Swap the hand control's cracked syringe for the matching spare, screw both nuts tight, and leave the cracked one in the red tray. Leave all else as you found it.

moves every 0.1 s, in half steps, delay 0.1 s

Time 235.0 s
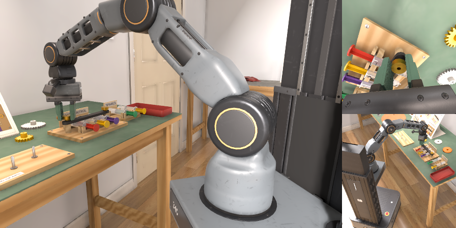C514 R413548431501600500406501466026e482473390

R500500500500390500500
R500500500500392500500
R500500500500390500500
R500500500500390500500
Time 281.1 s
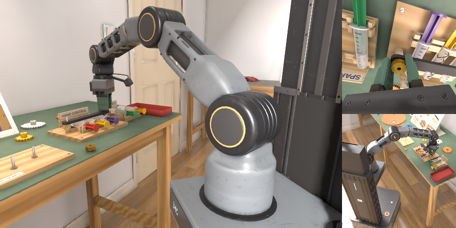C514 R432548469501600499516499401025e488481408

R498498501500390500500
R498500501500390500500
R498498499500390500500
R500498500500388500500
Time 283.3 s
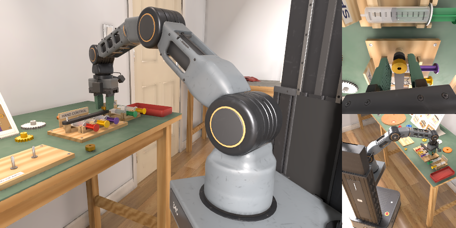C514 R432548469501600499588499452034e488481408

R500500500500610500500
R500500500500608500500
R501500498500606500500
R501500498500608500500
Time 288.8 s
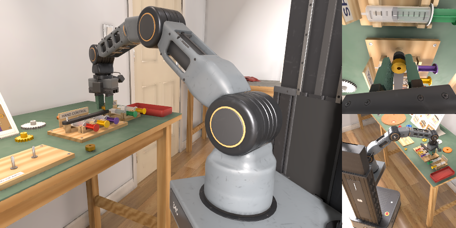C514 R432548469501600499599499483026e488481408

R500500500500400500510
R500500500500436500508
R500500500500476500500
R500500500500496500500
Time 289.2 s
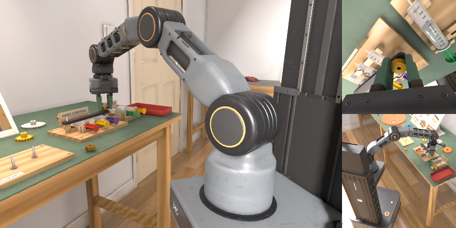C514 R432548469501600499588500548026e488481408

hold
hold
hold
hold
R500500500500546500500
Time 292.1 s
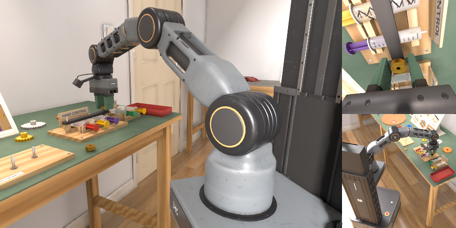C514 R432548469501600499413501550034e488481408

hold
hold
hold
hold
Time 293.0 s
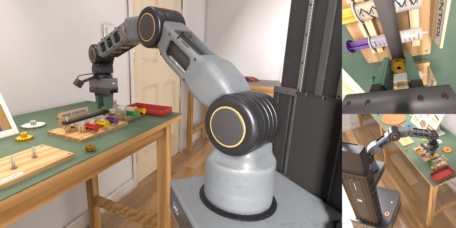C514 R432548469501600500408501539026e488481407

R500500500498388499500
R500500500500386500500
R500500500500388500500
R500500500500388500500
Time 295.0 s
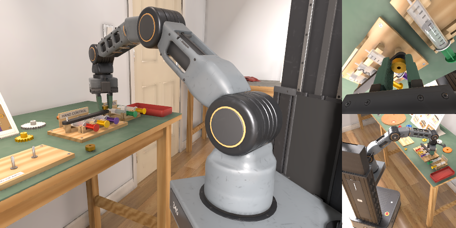C514 R432548468501600499588500548026e488481408

hold
R499498502500502500500
hold
R500498500
R500492500
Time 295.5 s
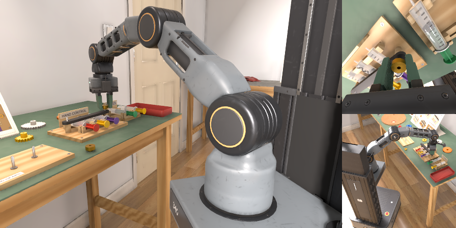C514 R432547469501600499587499550026e488481408

R500482500
R500476500
R502472501500504500500
R506474500500528500500
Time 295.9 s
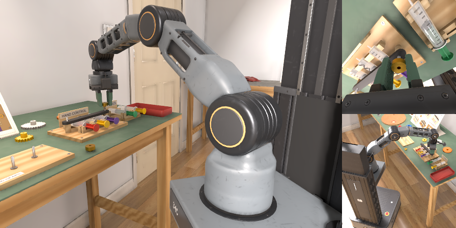C514 R432544469501600500587499550026e489480407

R517476498500556500500
R540494498500584500500
R559510497500602500500
R569518495500612500500
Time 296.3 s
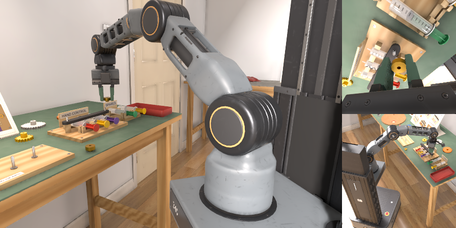C514 R436540468501600500599499514026e492476406

R572518494500612500500
R574520494500614500500
R571520496500612500500
R569520497500612500500
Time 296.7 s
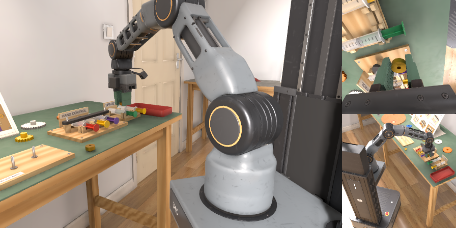C514 R452544467500600500577500436026e500469402

R565524496500612500500
R549536496500612500500
R527548499498606499500
R512550501499588498500
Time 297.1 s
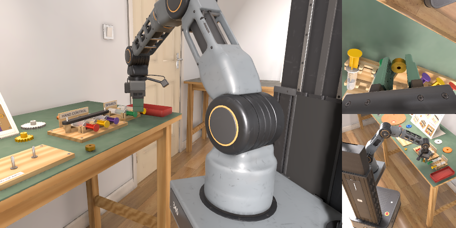C514 R466552466500600500494500400026e506466402

R504542501501566498500
R501534498500536500500
R501528498500514500500
R500516500
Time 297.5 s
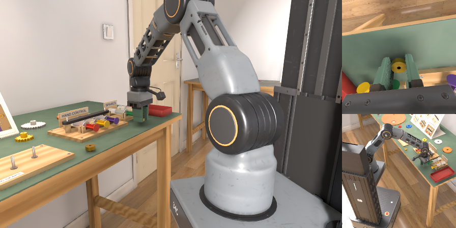C514 R467560466501600499456500410026e505468404

hold
hold
R500500500
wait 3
R500500500500500500516
hold
hold
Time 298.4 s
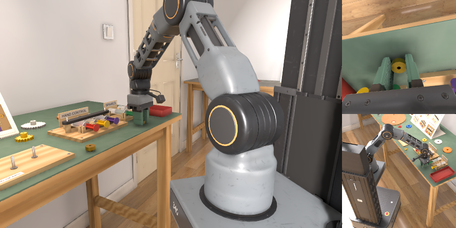C514 R467561466501600499454500411026e504468404

hold
hold
hold
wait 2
R500480500500506500500
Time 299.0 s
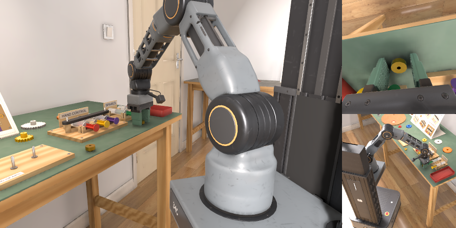C514 R467561466501600499454500411042e504468404

R498458499500514500500
R487434493499538498500
R473426485497564495500
R441442466495578495500
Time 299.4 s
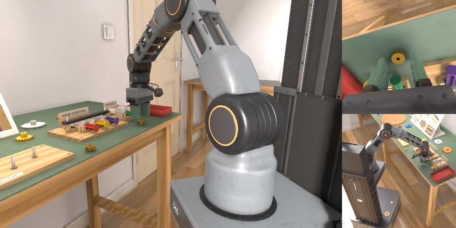C514 R465551465502600498437500422042e505465401

R410466450495582497500
R391484441492584498500
R390486438492584498500
R390484438492584500500
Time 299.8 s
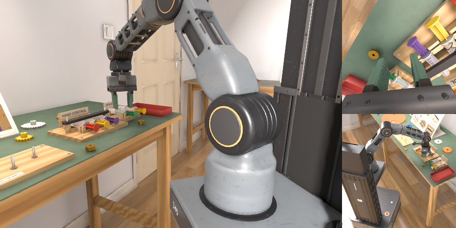C514 R449544457503600494406501465042e499467398

R391484441491582502500
R397486444493578502500
R408492449493568502500
R437508465495546503500
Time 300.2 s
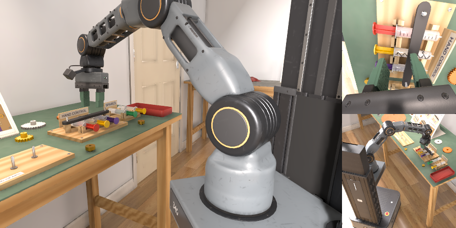C514 R426541444498599488403501524042e490471396

R467524483498524501500
R486520496499510502500
R496508499
hold
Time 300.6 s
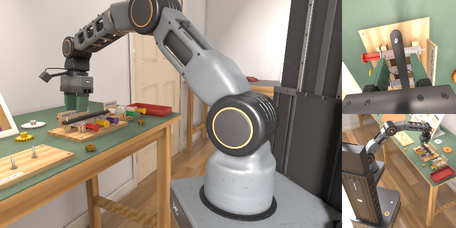C514 R417544439495599487411501546042e485474396

hold
R501514504512500495500
R502528507521500489500
R501536502517500490500
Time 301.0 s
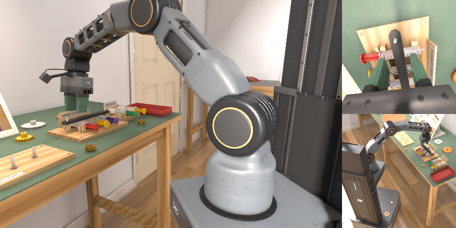C514 R417545440496599491411501546042e485474395

R500532500510500494500
R500520500
R500508500
hold
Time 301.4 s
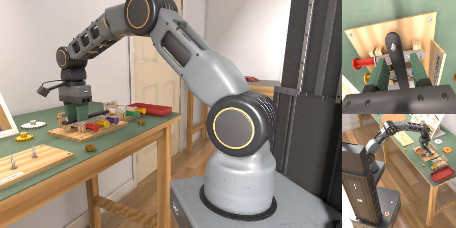C514 R417551440501600499411501546042e483475394

R500500500500500500460
hold
hold
hold
hold
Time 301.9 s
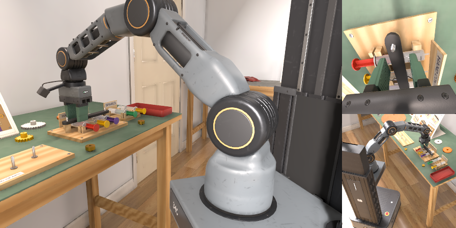C514 R417552440501600499411501546035e483475394

hold
hold
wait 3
R500488500
R500478500
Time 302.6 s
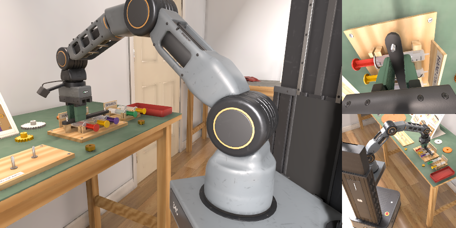C514 R417552440501600499411501546021e483475394

R500470500
R500468500
R502464501
R504464499
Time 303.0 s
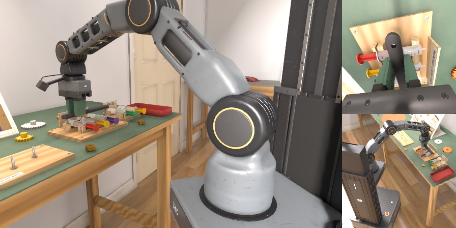C514 R417545440501600499411501546021e485473393

R519472490
R540482479
R569496464
R591510453
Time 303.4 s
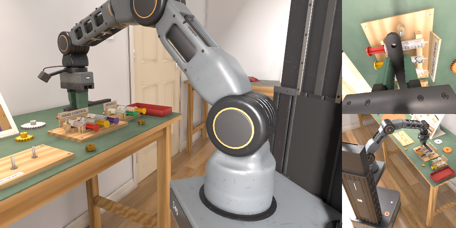C514 R421540438501600499411501546021e489469391

R603518446
R598526449
R569546464
R541566478
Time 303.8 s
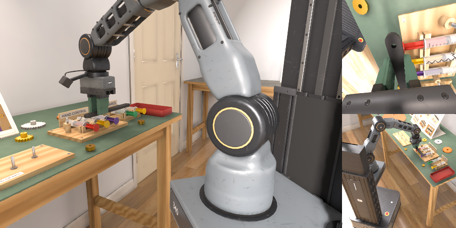C514 R442543427500600500411500546021e503457382

R517574490
R505570497
R500552500
R500532500
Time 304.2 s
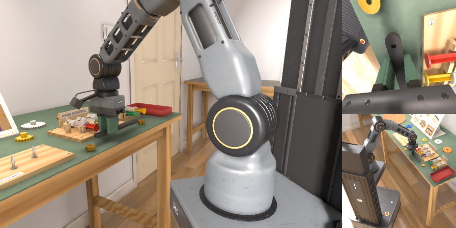C514 R447559424501600499411501546021e501459384

R500514500
hold
hold
R500500500
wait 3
R500500500500500500517
hold
hold
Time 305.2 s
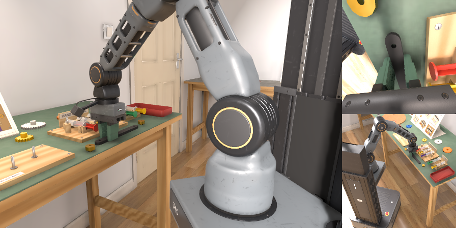C514 R447562424501600499411501546021e500460384

hold
hold
hold
hold
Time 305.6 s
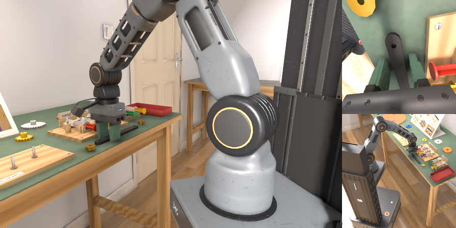C514 R447562424501600499411501546038e500460384

hold
R500482500498506501500
R498460499495518503500
R493434502489548510500
R485422509481580518496
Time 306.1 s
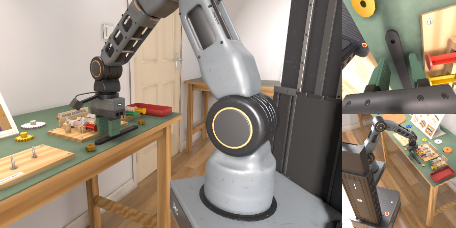C514 R447556424499600497416501555038e502458383

R462434534479598526500
R437454558482606530500
R422470577489606534500
R418474586494608538500
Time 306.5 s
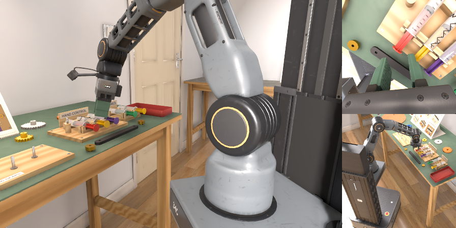C514 R437544433475597493475500597034e506457384

R425488582501600535500
R433502574507588529500
R457520547508554518500
R480534520506522510500
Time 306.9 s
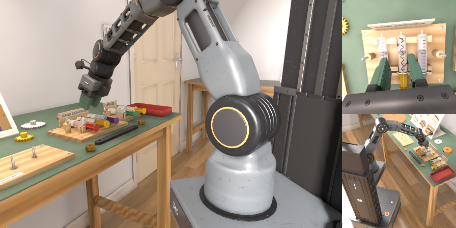C514 R422543450457588520543501590034e500461389

R497528505503506503500
R500510500502502501500
R500502500
hold
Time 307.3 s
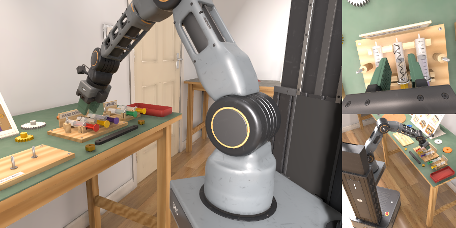C514 R421546451456587523546500589034e499462390

R500502500
R500512500
R502524499
R502530499
R500528500
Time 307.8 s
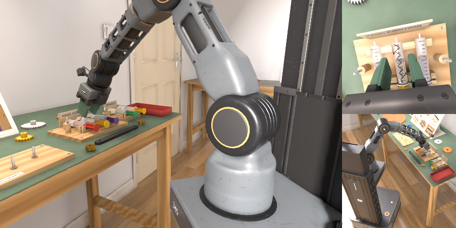C514 R421549451456587523546500589034e498463390

R500526500
R500524500
R500514500
hold
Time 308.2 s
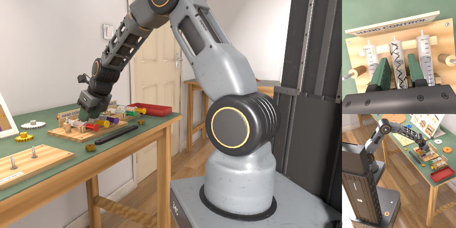C514 R421555450456587523546500589034e496465392

hold
R500500500500500500481
hold
hold
hold
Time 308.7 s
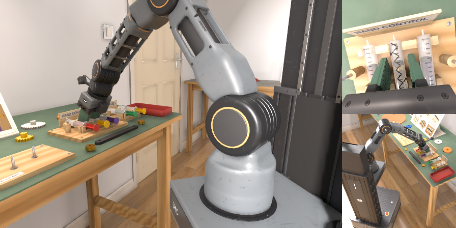C514 R421555451456587523546500589027e496465392

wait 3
R500500500500500500494
hold
hold
R500486500
R500472500
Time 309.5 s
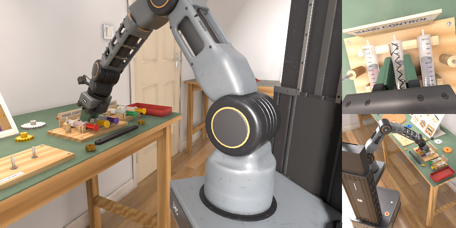C514 R421555450456587523546500589020e496465392

R502458501
R502450501
R508440510
R516434525
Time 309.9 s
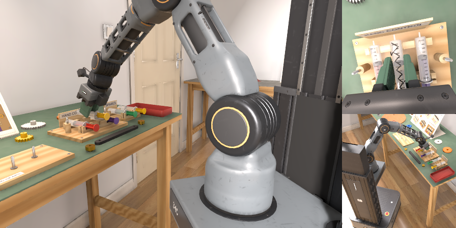C514 R422547451456587523546500589020e499462390

R537454557
R555480584
R564500597
R567504600
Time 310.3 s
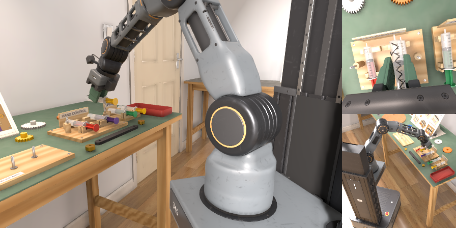C514 R429538462456587522546500589020e503461392

R567504602
R567504602
R565504599
R567502600
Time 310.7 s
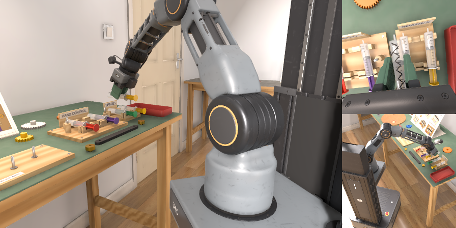C514 R445539486456587522546501589020e507469406

R567504602
R565506599
R562512595
R555518582
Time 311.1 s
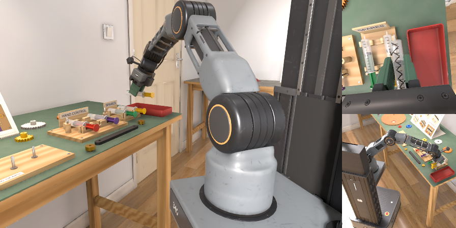C514 R457539505456587522546501589020e509477417

R536528553
R515534522
R502524507
hold
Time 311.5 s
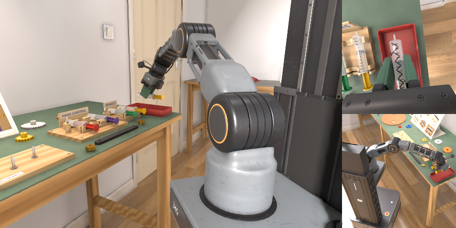C514 R465545517456587522546501589020e511487426

hold
R499498498
R499502498
R498516499
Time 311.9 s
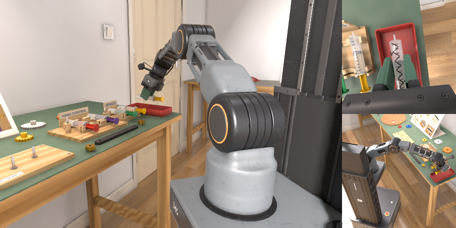C514 R465546517456587522546501589020e511488426

R500532500
R500548500
R500550500
R500542500
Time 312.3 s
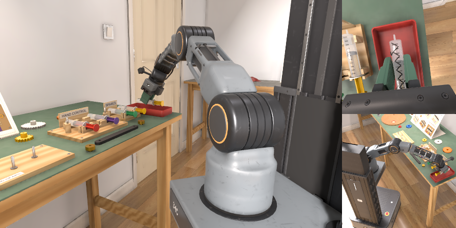C514 R465552517456587522546501589020e511489427

R500528500
R500514500
hold
hold
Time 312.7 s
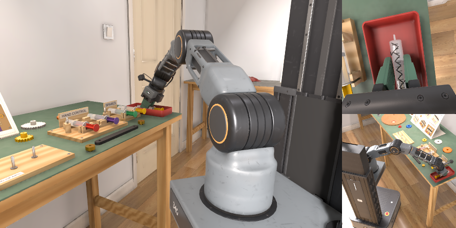C514 R465559517456587522546501589020e511491428

R500500500500500500510
hold
hold
hold
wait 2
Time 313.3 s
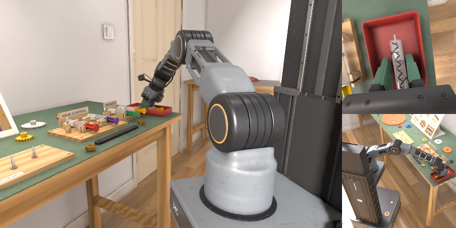C514 R465559517456587522546501589030e511491428

hold
hold
R500480500
R499456498
R496430493
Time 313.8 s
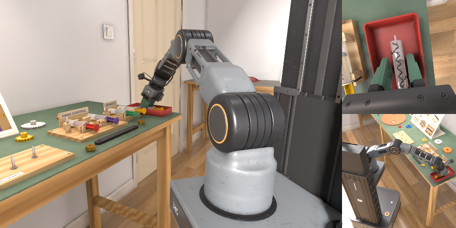C514 R465554517456587522546500589030e511490427

R486420484500500500504
R459434460
R434462435
R423488429
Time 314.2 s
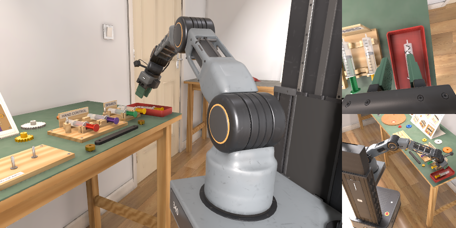C514 R457541509456587523546500589034e508481420

R432506435
R455526457
R482532483
R497524497500500500500
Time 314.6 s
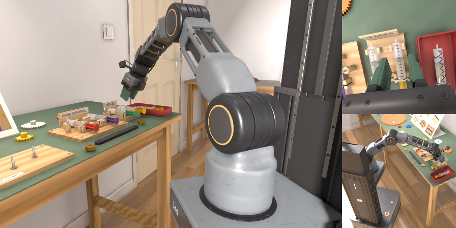C514 R447544500456587523546500589034e505477415

hold
R501500498
hold
R500502500
R500512500
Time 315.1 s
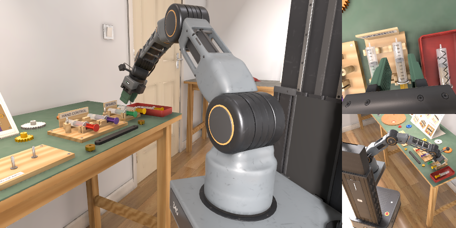C514 R447546499456587523546500589034e504477415

R501522498
R501530498
R501530498
R500528500
